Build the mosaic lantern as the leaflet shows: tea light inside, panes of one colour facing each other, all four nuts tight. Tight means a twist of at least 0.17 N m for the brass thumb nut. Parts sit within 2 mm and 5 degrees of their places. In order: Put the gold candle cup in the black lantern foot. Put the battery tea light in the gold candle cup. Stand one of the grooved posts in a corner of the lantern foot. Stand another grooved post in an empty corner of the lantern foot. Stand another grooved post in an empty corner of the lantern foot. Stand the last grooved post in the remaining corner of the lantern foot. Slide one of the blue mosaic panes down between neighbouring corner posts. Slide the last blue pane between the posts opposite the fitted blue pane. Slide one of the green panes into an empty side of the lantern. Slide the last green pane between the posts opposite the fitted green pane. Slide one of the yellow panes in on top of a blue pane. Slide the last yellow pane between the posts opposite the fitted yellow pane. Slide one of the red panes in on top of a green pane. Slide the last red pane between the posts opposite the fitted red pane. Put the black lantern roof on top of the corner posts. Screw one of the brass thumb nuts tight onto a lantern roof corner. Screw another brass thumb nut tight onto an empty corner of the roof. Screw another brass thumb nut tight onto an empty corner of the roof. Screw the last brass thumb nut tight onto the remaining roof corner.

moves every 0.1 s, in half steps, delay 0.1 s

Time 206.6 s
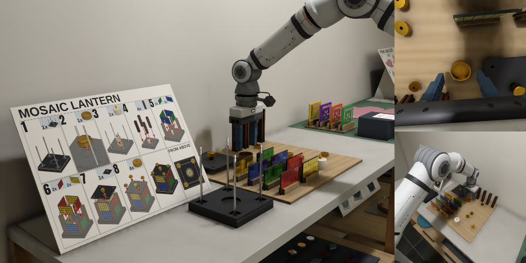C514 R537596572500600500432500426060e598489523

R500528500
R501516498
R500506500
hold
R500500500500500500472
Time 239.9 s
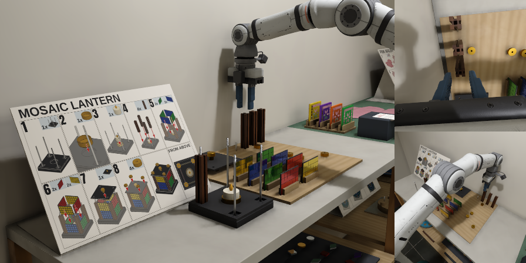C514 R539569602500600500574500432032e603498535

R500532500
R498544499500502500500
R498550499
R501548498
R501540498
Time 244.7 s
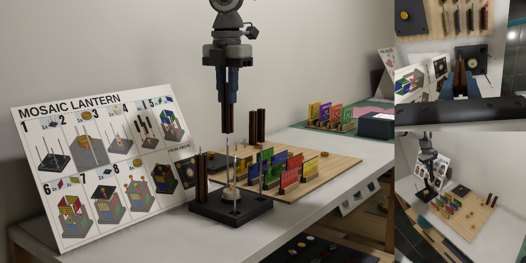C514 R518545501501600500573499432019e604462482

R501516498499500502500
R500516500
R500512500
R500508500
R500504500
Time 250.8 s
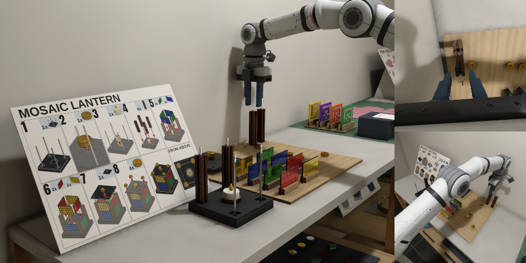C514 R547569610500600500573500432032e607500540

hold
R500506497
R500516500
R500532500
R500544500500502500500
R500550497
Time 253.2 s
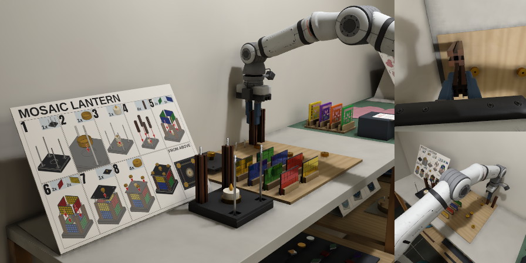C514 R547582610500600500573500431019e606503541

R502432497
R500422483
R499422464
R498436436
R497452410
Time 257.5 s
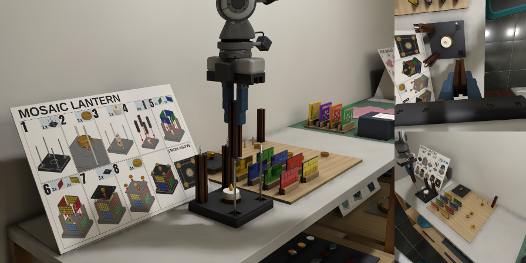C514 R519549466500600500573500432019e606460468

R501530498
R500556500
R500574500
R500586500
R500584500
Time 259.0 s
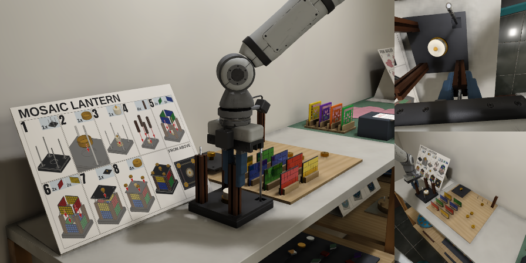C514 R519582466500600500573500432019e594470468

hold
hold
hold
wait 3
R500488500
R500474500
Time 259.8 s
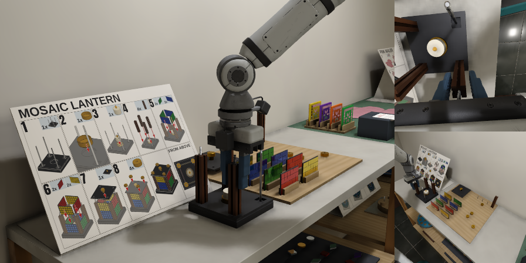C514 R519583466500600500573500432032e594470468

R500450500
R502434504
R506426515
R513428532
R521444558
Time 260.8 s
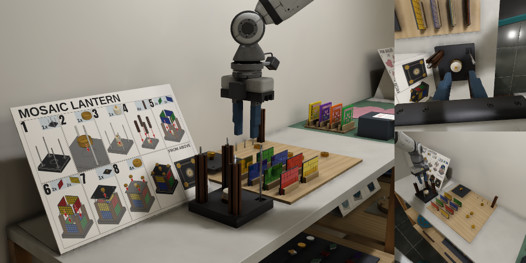C514 R530562493500600500573500432032e610457481

R550500624
R550500624
R550500624
R547500625
R538500626
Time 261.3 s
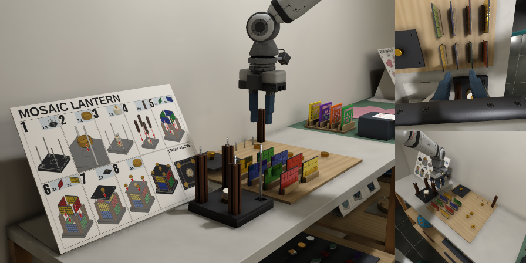C514 R543562525500600499573500432032e616456494

R532502628
R523502630501500498500
R517502632
R512500631
R511502633
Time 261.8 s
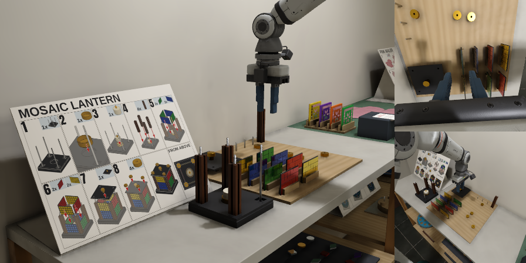C514 R550562559500600499573500432032e615463511

R511502633
R511502633
R511500630
R511502630
R511506626
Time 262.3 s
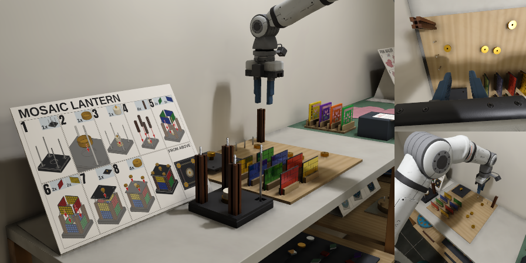C514 R553562593500600499573499432032e612480530

R510512617
R508520590
R505524564
R503524537
R501520516
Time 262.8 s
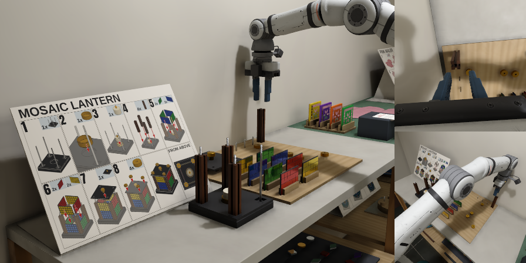C514 R555566617500600499573500432032e610502544

R499512504
hold
hold
R500508500
R500516500
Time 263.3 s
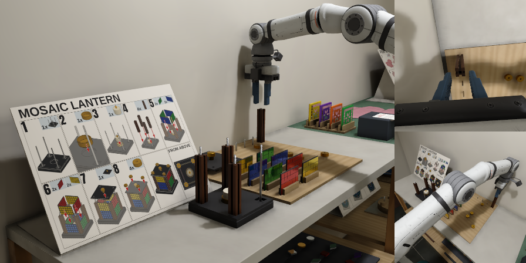C514 R555569619500600500573500432032e610503545

R501532498
R501544498
R498550499
R498548499500502500500
R500540500
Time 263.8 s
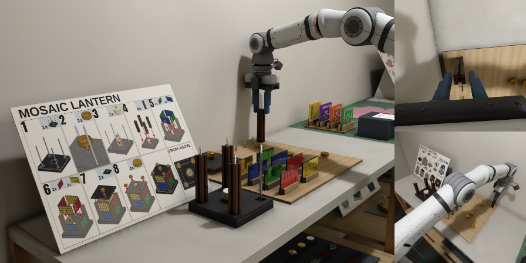C514 R555579619500600500573500432032e609506545

R501528498
R500516500
R500506500
hold
hold
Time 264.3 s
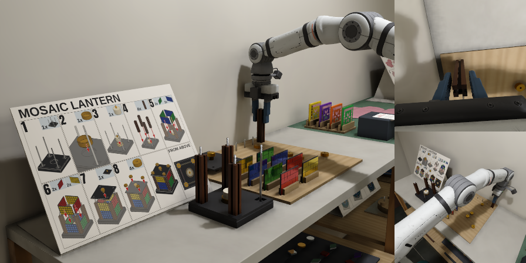C514 R555584618500600500573500431032e609508546

hold
R500498500500500500477
hold
hold
hold
hold
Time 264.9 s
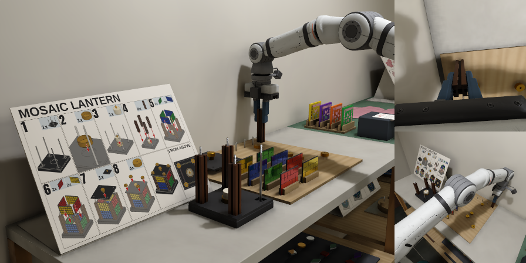C514 R555584619500600500573500431020e609508546

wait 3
R500488500
R500474500
R500450500
R501432496
R499420482
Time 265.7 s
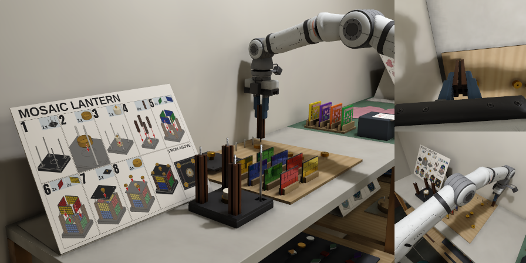C514 R555577619500600500573500431019e610505545

R495420464
R492434434
R488452409
R486466385
R483472372
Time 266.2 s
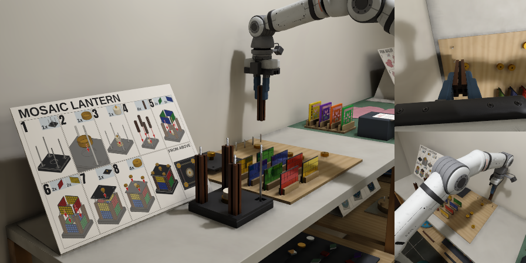C514 R552561603500600500573500431019e612482531

R482476367
R482478367
R482478367
R481476368
R481476368
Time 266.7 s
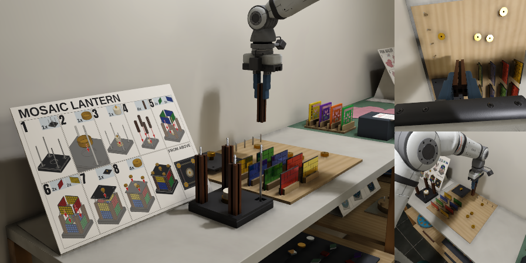C514 R548556572500600500573500431019e614466515

R482478367
R482478367
R482478367
R481478368
R481478368
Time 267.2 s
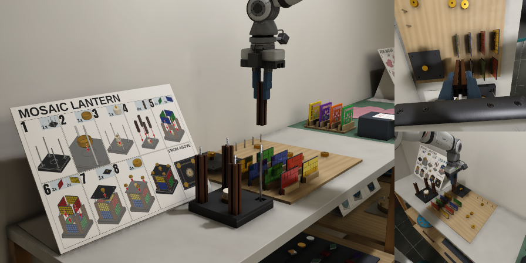C514 R543549534500600500573500431019e619454493

R481476368
R482478367
R481480368
R482484374
R484490394
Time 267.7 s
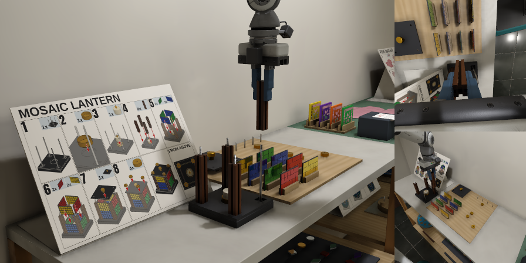C514 R538544500500600500573500431019e621450479

R489500417
R493508450
R495510474
R497508490
R500502497500498500500
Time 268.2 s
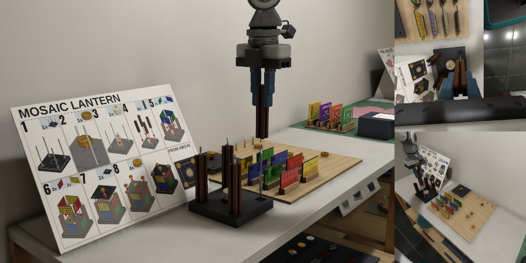C514 R535545484500600500573500431019e620451475

hold
hold
R500506500
R499512502
R500516503499500502500
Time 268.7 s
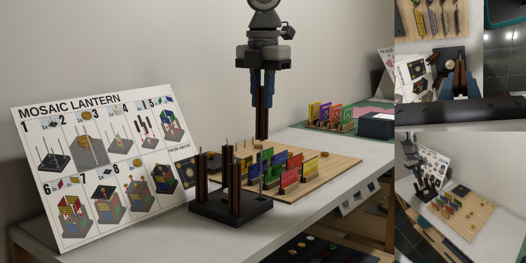C514 R535546484500600500573500432019e619451475

R502516501
R500512500
R500508500
R500504500
hold
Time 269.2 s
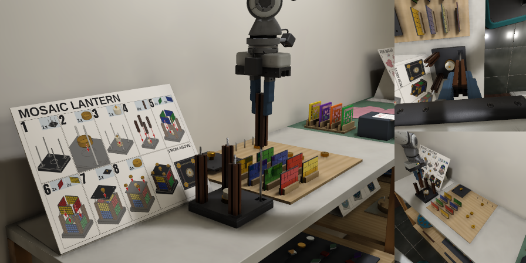C514 R535549484500600500573500432019e619451475

hold
R500514500
R500532500
R500556500
R500572500
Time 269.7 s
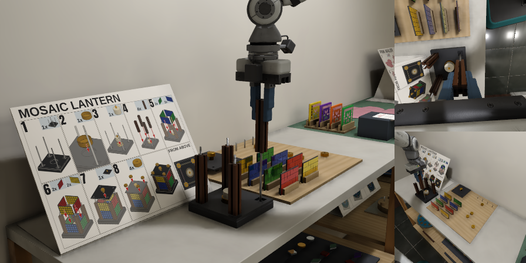C514 R535556484500600500573500432019e616453475

R500582500
R500586500
R500582500
R500574500
R500556500
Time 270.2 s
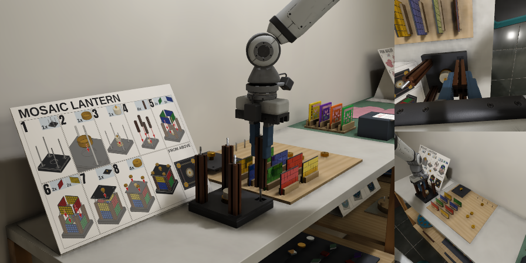C514 R535575484500600500573500432019e608458476

R501538498
R501520498
R500510500
R500504500
hold
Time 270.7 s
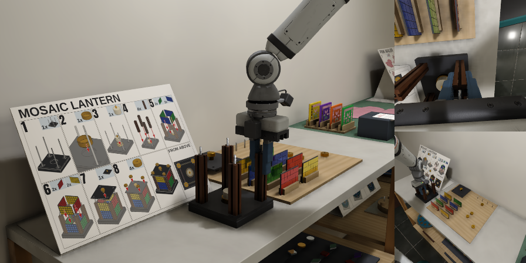C514 R535582484500600500573500432019e603462476

hold
R500502500500500500515
R500502500500500500513
hold
hold
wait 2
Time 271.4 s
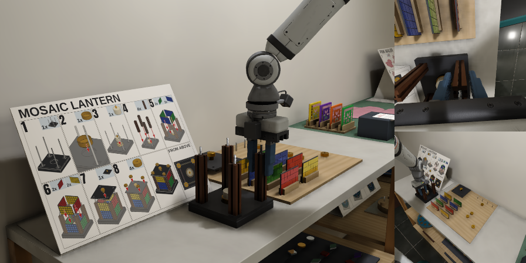C514 R535583484500600500573500432032e603462477

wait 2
R500488500
R500474500
R502452501
R507440508
R519440522
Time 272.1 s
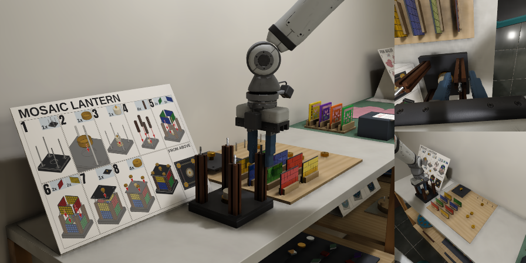C514 R535574485500600500573500432032e608458476

R535452541500500500486
R544476565
R541498585
R522514601501500498500
R502522608
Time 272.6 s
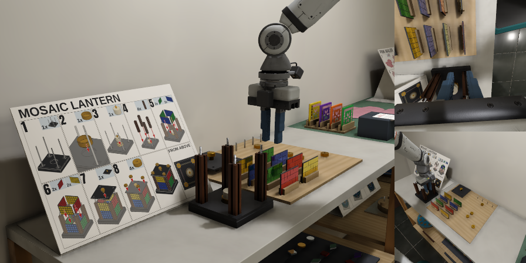C514 R544569502500600499573500432018e615454483

R480534600
R471542586
R473550560
R484550535
R494542515
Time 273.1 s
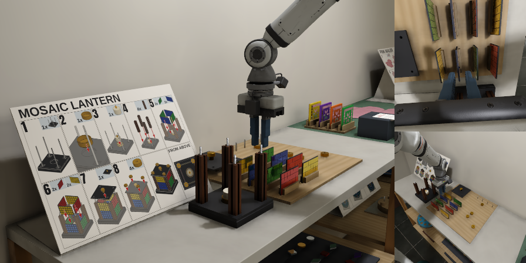C514 R539579521500600499573499432018e607462493

R498530503
hold
hold
R500500500
hold
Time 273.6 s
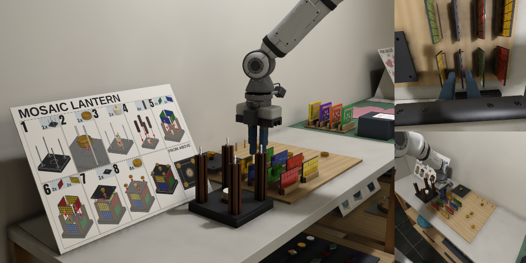C514 R539584522500600500573500432018e604466495

hold
R503506500
R503516500
R504530501
R504540501
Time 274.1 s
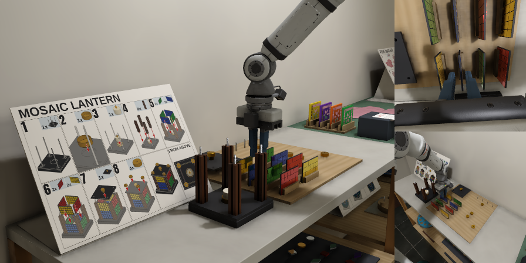C514 R539587522500600500573500432018e602467496

R503540500
R501530498
R501516498
R501506498
R500502500
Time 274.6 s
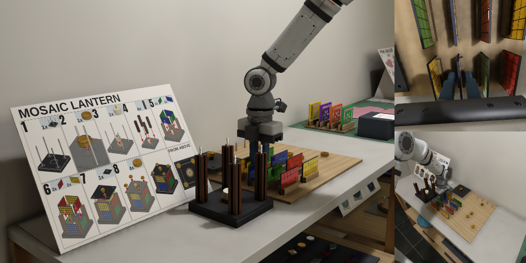C514 R540594522500600500573500432018e600470497

R499500502500500500482
hold
R500498500
hold
hold
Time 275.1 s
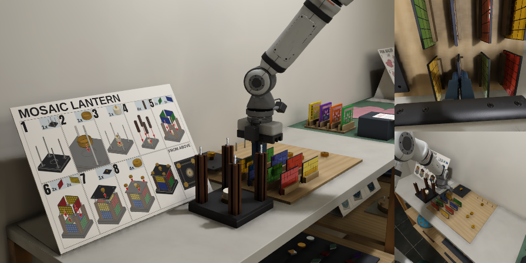C514 R540594522500600500573500432003e600470497

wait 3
R500490500
R500476500
R500456500
R501440498
R500422497
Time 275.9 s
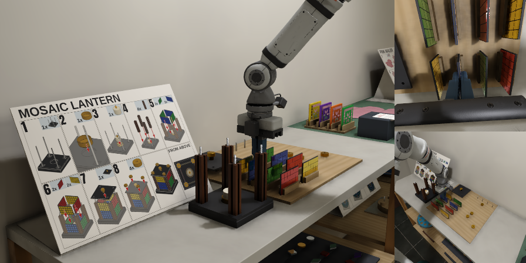C514 R539588522500600500573500432003e603466496

R500414493
R497414478
R494422458
R482432437
R470442423
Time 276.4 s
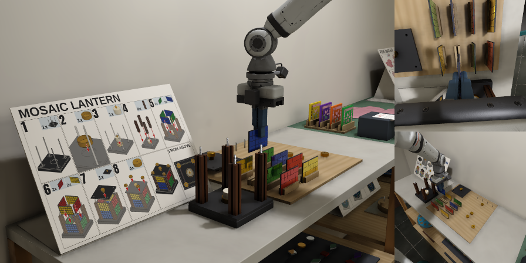C514 R539567516500600500573500432003e612458488

R451454421
R435462427
R418470439
R410476450
R420488463
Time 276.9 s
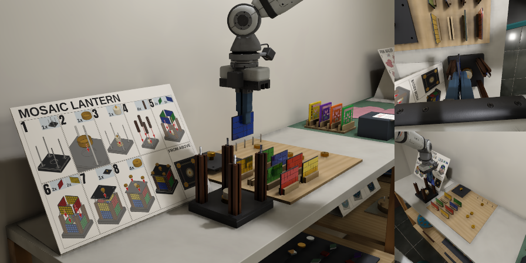C514 R523556498501600500573500432003e604462481

R437496473
R462502484
R482506491
R494506498
hold
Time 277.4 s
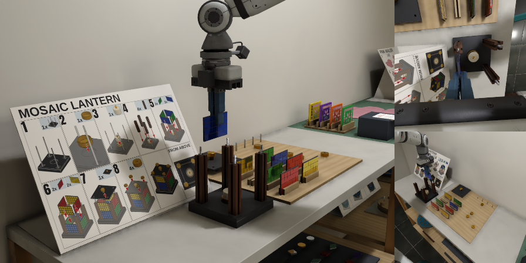C514 R511556493500600500573500432003e597468480

hold
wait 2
R500502500499500502500
R502506501
R503514502497500500500
R505520504496500502500
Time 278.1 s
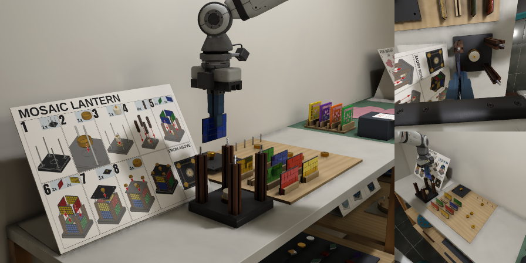C514 R511557493499600499573500432003e597468480

R503522502
R502516501
R500512500
R500508500
hold
